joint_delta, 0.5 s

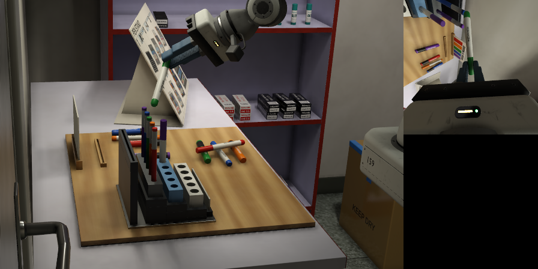R joints 18 12 133 18 -23 45, 574 -195 290, 76 -37 -53, 64 28 71, 13. Torso joints 554. Base. Camera 865 1089 630, -26 -90 -36, -97 26 4

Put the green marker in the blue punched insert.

R473511532417402395487 B500500500
